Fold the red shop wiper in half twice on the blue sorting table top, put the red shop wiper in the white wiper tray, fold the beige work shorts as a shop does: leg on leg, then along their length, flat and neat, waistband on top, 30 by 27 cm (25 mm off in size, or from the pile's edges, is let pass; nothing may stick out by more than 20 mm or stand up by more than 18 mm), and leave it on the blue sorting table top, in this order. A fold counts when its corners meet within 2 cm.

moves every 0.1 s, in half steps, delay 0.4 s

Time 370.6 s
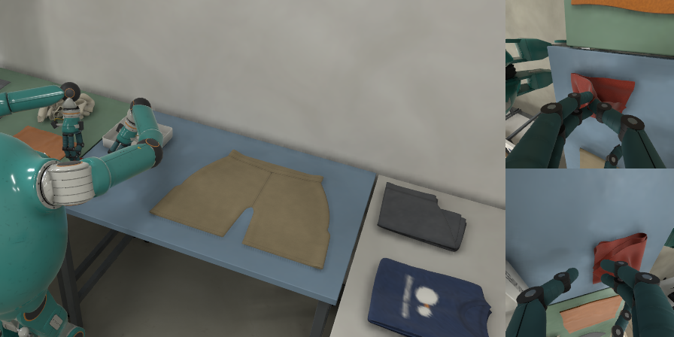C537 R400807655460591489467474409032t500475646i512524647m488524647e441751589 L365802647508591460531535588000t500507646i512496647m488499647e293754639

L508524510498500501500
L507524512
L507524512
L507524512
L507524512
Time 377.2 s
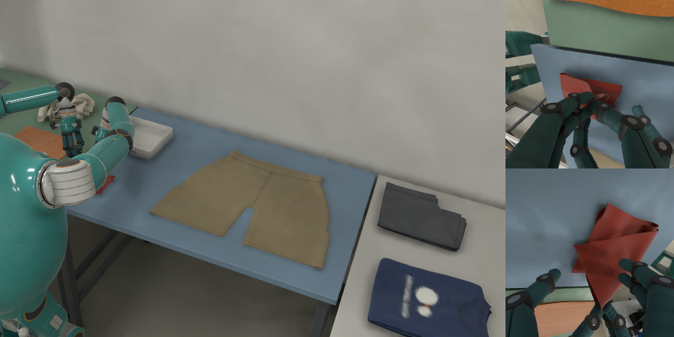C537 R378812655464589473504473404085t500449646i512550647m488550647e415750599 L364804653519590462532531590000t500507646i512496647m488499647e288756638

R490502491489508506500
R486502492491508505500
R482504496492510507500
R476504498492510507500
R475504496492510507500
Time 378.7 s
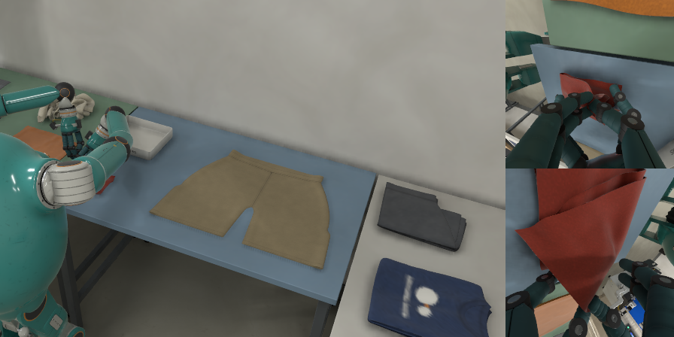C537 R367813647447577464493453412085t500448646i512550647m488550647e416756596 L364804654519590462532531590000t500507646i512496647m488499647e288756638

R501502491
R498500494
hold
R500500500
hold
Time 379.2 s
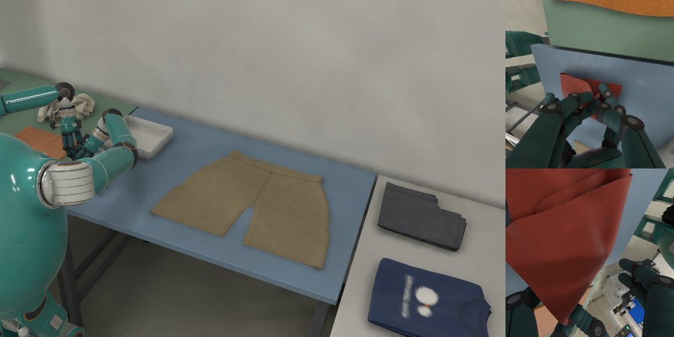C537 R366813642447576462493452413085t500448646i512550647m488550647e421759594 L364804653519590462532531590000t500507646i512496647m488499647e288756638

hold
R502498499
R503498497 L502500499
R507498495497502499500
R511496494
R512494493499502496500
R514492491499502496500 L502500499
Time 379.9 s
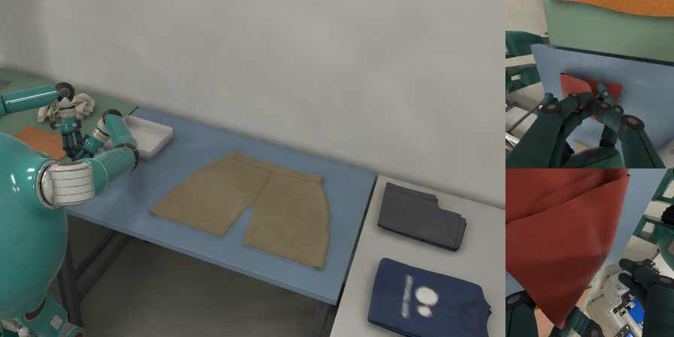C537 R366813641447576462493452413085t500448646i512550647m488550647e422760594 L364804653519590462532531590000t500507646i512496647m488499647e288756638

R514492491497502497500
R514490493495502498500 L501502497
R512488493497502497500
R512488493497502497500 L499502498498500501500
R512488493497502497500
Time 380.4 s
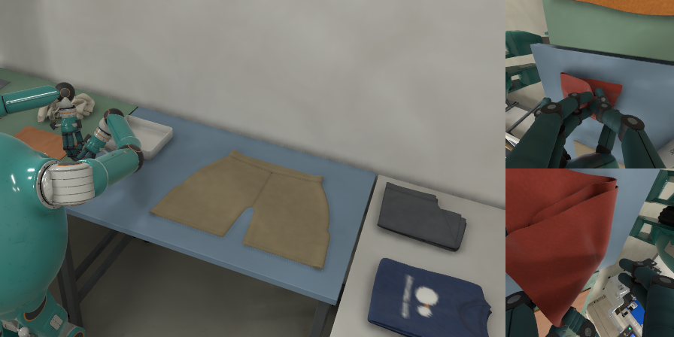C537 R370811639448576462489450414085t500448646i512550647m488550647e427760592 L365804653519590462532531590000t500507646i512496647m488499647e288756638

R511486494497502497500 L502500499
R513486495497502497500 L502500499499500503500
R513486495497502497500 L501502497
R514488497496502495500 L501502497
R514490497 L501502497498500501500
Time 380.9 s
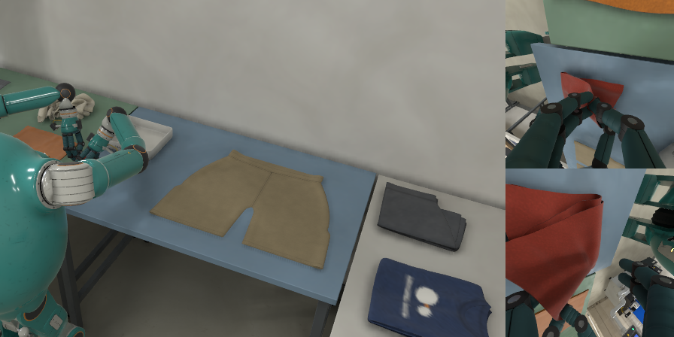C537 R373808637449577461487448416085t500448646i512550647m488550647e430759591 L365805653519590461532532589000t500507646i512496647m488499647e289756638

R512492498497502497500 L501500497499500503500
R510492498497502497500 L502500499
R508494499
R506496498 L500502500498502501500
hold
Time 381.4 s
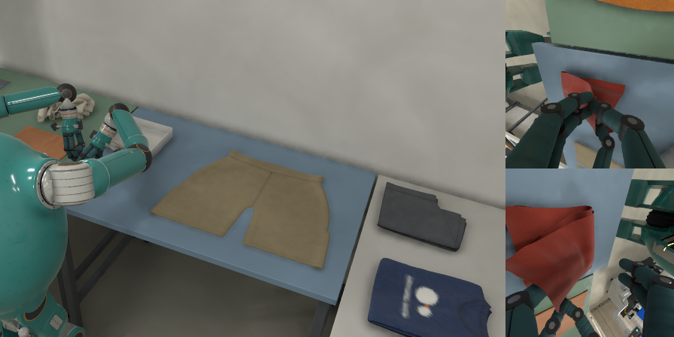C537 R377805636451577459484446417085t500448646i512550647m488550647e433757591 L365805652517590460531533589000t500507646i512496647m488499647e290756638

L500500500500500500500
hold
hold
hold
R499498498499502498500 L499498498502500499500
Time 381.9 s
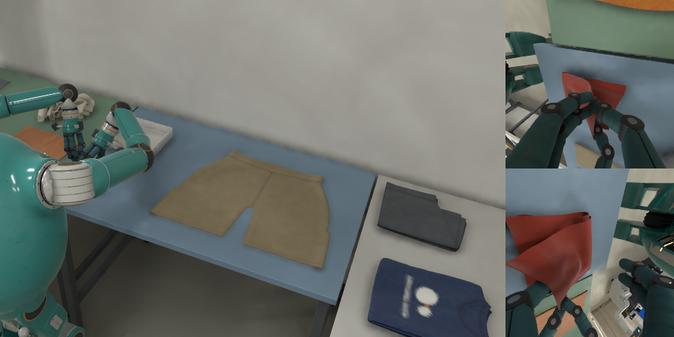C537 R378804636452577459482445418085t500448646i512550647m488550647e434757591 L365805652516590459532534588000t500507646i512496647m488499647e291756638

R499494496 L498496494
R500490494497500499500 L497494493504500499500
R499486492497500499500 L497492493506500498500
R498484490497502499500e512490498 L497490493506500498500
R500486489497502499500 L496490491504500499500
R500486489497502497500 L496490491504500499500
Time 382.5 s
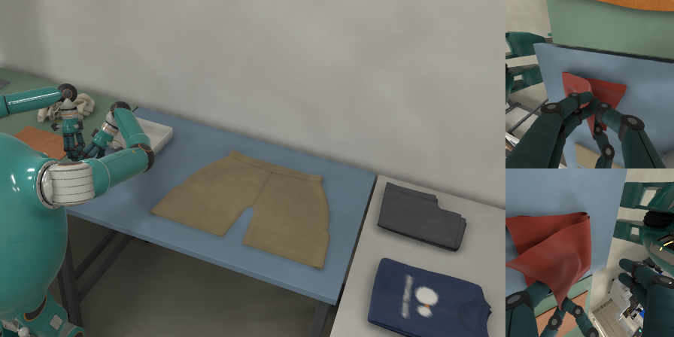C537 R378803635452578459481445419085t500448646i512550647m488550647e434756591 L365805651517590461532533589000t500507646i512496647m488499647e289756638

R498486490 L496490491506500498500
R498488494497500499500 L497492493
R499492496 L500496494501500497500
R499496498 L499498498
hold
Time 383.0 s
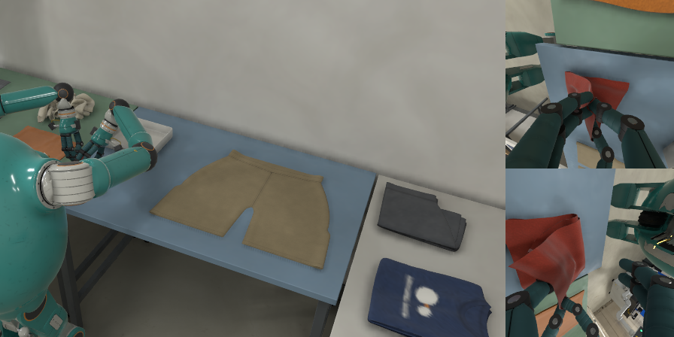C537 R378799633453577457479443420085t500448646i512550647m488550647e437755590 L364802649518592465532528591000t500507646i512496647m488499647e285755638

hold
hold
R501496497
R500494496501496502500
R502492493500494504500
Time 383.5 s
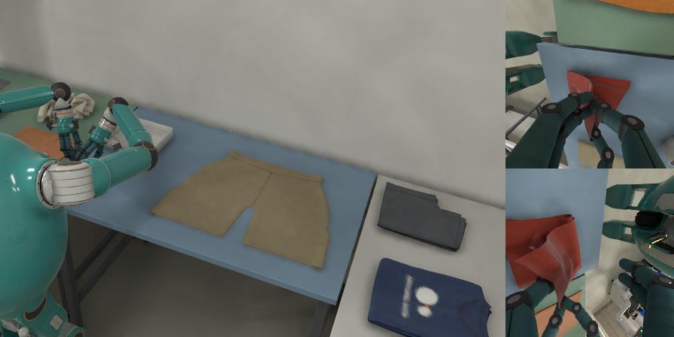C537 R378797632454577457479443421085t500448646i512550647m488550647e437754590 L364801648520592467533526591000t500507646i512496647m488499647e284756638

R501490491500494506500
R503488490502494506500
R501488491501492504500
R502490493500494504500
R500492496500496504500
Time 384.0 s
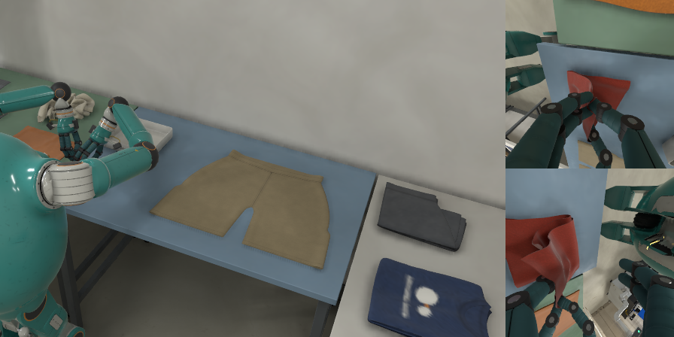C537 R378796631453576455482442420085t500448646i512550647m488550647e438754590 L364801648520592467533526591000t500507646i512496647m488499647e284756638

hold
R499500498
hold
R500500500
hold
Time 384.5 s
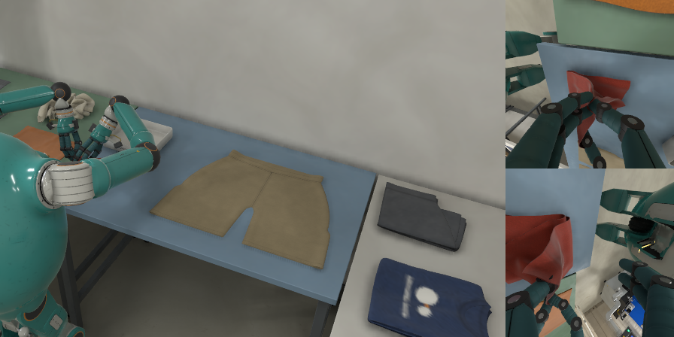C537 R378793629452575453489442419085t500448646i512550647m488550647e439754589 L364801648520592467533526591000t500507646i512496647m488499647e284756638

hold
R500498500 L500496500
R500496500502500499500e510502505 L500494500503500501500e497498510
R500496500e519512510 Le494506517
R500498500e521526516 L500500500500500500500e494520524
Re522530518 Le495526526
R501496502500500500500e522532519 L501494502e497530527
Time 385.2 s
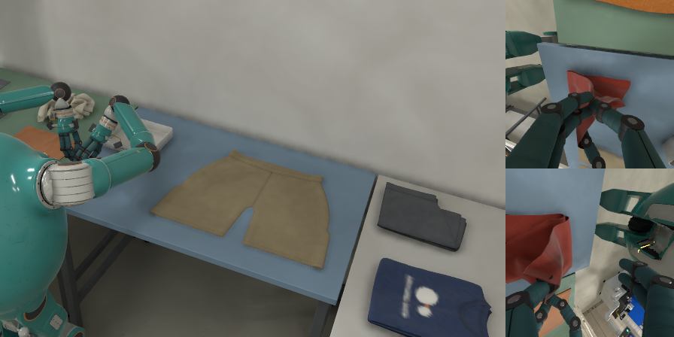C537 R378793629453575454489443419085t500448646i512550647m488550647e440754589 L364800648519593467532525591000t500507646i512496647m488499647e284755639

Re518534521 L500498500e499530526
Re515534518 Le500530523
R500498500e512528515 L500498500e503526518
Re507522512 Le503522514
R500500500 L500500500498500501500
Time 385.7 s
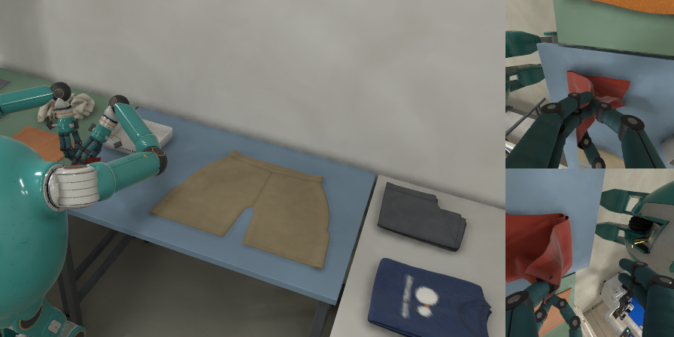C537 R378793629453575454489443419085t500448646i512550647m488550647e445763594 L364801648519593467532525591000t500507646i512496647m488499647e283763645

R499502498498500501500e501508504 Le501506504
hold
R500504500
hold
hold
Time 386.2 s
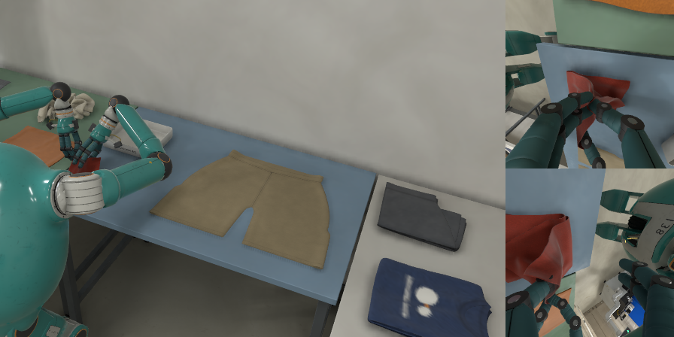C537 R378793629453575454489443419085t500448646i512550647m488550647e447768597 L364800648519592467532526591000t500507646i512496647m488499647e283767649

hold
R501504504
R505506507e504492500 L501504502
R505510509502500499500e507486502
R507512512e504488500 L499502503
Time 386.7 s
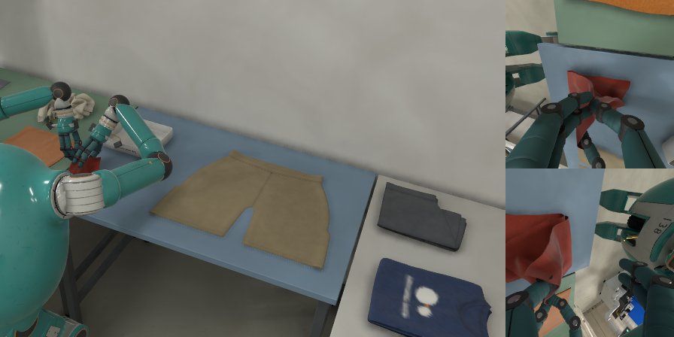C537 R378793629453575454489443419085t500448646i512550647m488550647e447768597 L364801648519592467532526591000t500507646i512496647m488499647e283768649

R508512516504500500500e501492502 L500502504499500498500
R510514520 L500504506497500499500
R510518522504500499500 L500506504
R512518526504500499500 L500506504
R511516528504498500500 L500506506497500499500
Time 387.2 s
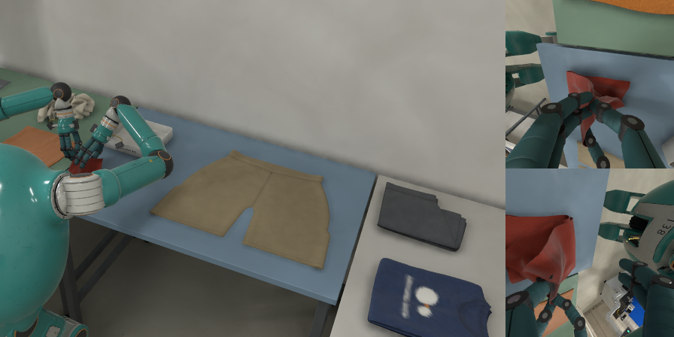C537 R380795631453575454489443418085t500448646i512550647m488550647e448766597 L364801649519592467532526591000t500507646i512496647m488499647e283768649

R511516530504498500500 L500504506
R515516533504500500500 L500504506
R515514535 L500504506499500498500
R513514536503498501500 L500504506
R508514533503498501500 L498504507497498499500
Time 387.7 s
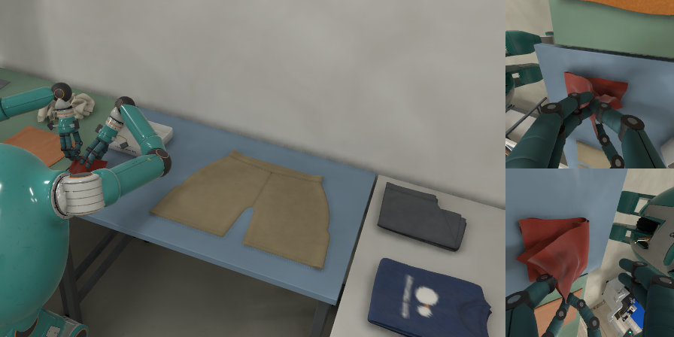C537 R383800638453577457490447416085t500448646i512550647m488550647e445766599 L364802650520591465533528590000t500507646i512496647m488499647e283769648

R500514530504500500500 L498504507
R495514526505500502500 L500504504
R487516522 L500504504497500499500
R480518520501500504500 L500504506
R475518520501500504500 L498504507497500499500
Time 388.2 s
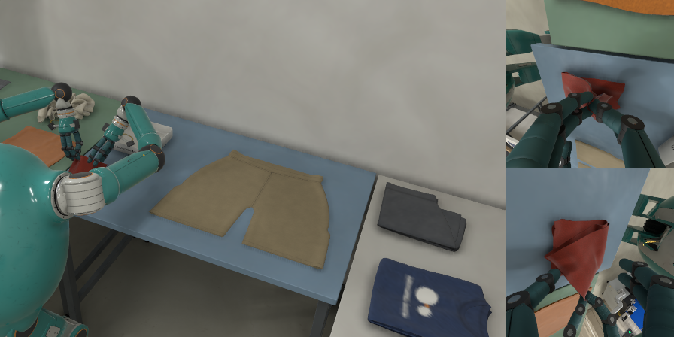C537 R386804648452578459491449414085t500448646i512550647m488550647e439764603 L364804652521591464532529590000t500507646i512496647m488499647e283769648

R475518520501502504500 L498504505
R474514516500502504500 L499502503
R474512512498502505500
R474512505497504503500
R476510498499504503500 L500500500497500499500
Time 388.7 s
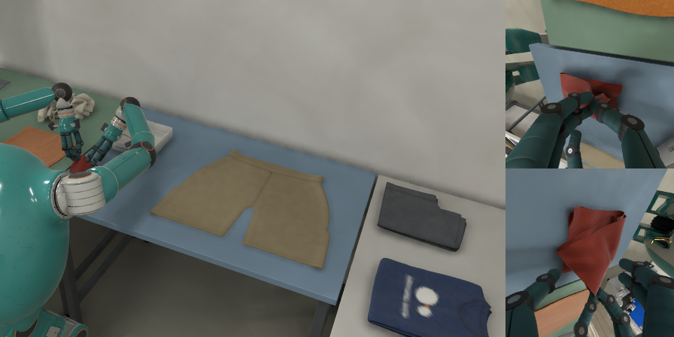C537 R381808654450576460493450414085t500448646i512550647m488550647e430765606 L364805654522590462532530590000t500507646i512496647m488499647e283770648

R479506495499504503500
R481504494
R483504496499502503500
R488504496
hold
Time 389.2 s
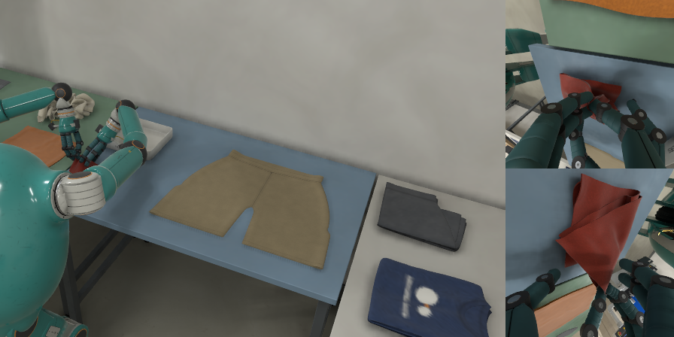C537 R374811655446574460492448415085t500448646i512550647m488550647e425767607 L363805654523589461532531589000t500507646i512496647m488499647e283770648

hold
R500500500
hold
R499500498
R499500496498500501500
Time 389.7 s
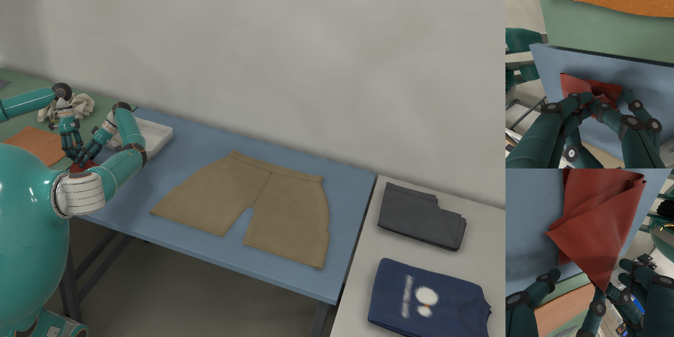C537 R371812654444573460492447415085t500448646i512550647m488550647e425768607 L363805654523589461532531589000t500507646i512496647m488499647e283770648

R496500495
R493500492
R494500489
R494500489
R495500491e510500498
R495502491498500501500
R495500491
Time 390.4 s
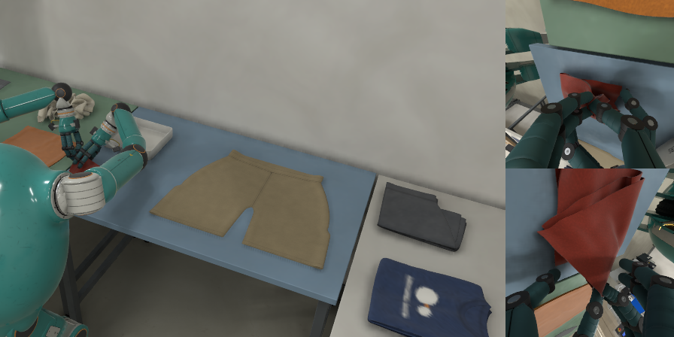C537 R369812652444572459492447416085t500448646i512550647m488550647e427769606 L363805654523589461532531589000t500507646i512496647m488499647e283770648

R494500489
R494500489
R495502491498500501500
R495500491
R494500489
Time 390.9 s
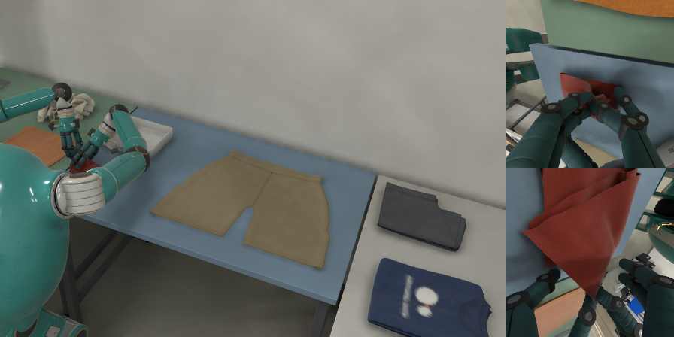C537 R368812650444572459492446416085t500448646i512550647m488550647e429770605 L363805654523589461532531589000t500507646i512496647m488499647e283770648

R496500491
R496500491498500501500
R496500491
R494500489
R494500489497500499500
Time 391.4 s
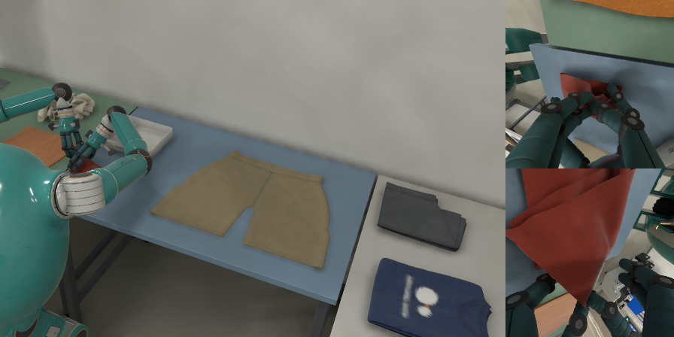C537 R366812647444572458492445417085t500448646i512550647m488550647e430772604 L363805654523589461532531589000t500507646i512496647m488499647e283770648

R496500491
R496500491
R496500489
R496500489498500501500
R496502491
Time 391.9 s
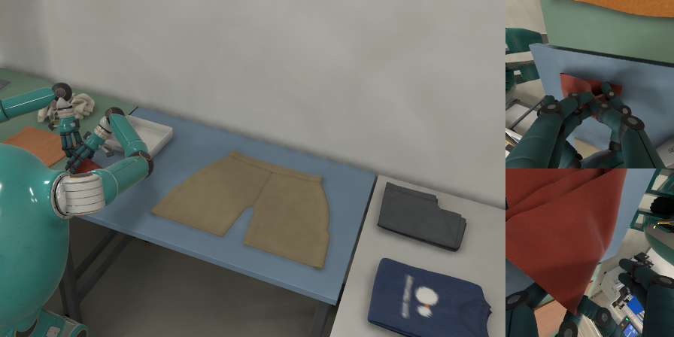C537 R365812644444571457492444418085t500448646i512550647m488550647e431773603 L363805654523589461532531589000t500507646i512496647m488499647e283770648

R496502491
R496500489498500501500
R496498491
R497500493
R498500494
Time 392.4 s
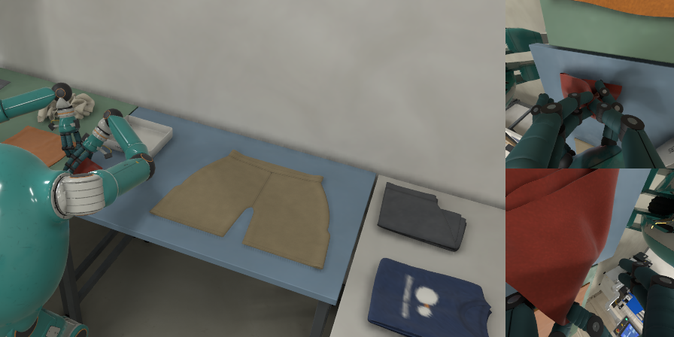C537 R364812641444570456492443418085t500448646i512550647m488550647e433775602 L363805654523589461532531589000t500507646i512496647m488499647e283770648

hold
hold
R504500499
R507498497
R509496496499502498500
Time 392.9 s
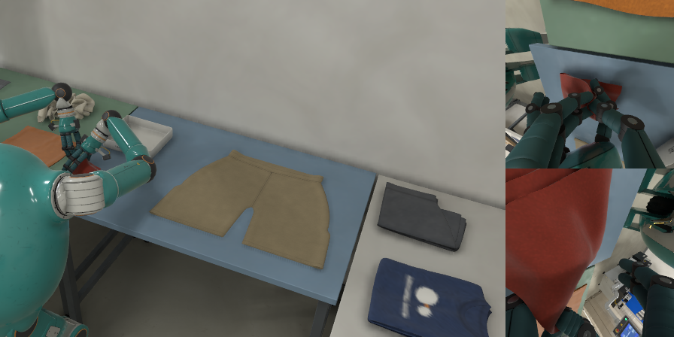C537 R363812639444570456492442419085t500448646i512550647m488550647e434776601 L363805654523589461532531589000t500507646i512496647m488499647e283770648

R511494496499502496500
R514492493500502496500
R516492492500502496500
R517494494
R515492494499502498500e518490496
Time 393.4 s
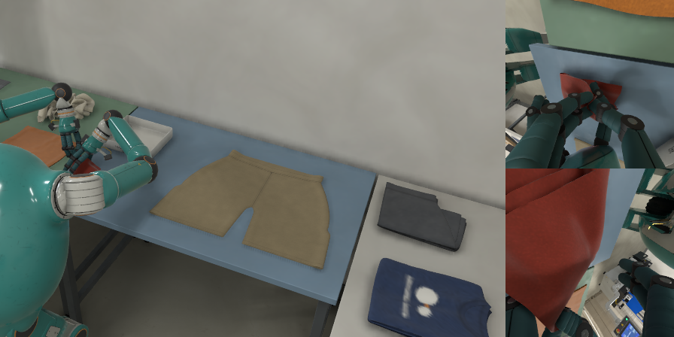C537 R365811639444571456490442419085t500448646i512550647m488550647e435776600 L363805654523589461532531589000t500507646i512496647m488499647e283770648

R515492494499504496500
R515490494499504496500
R515492494
R515492494499502498500
R511494496
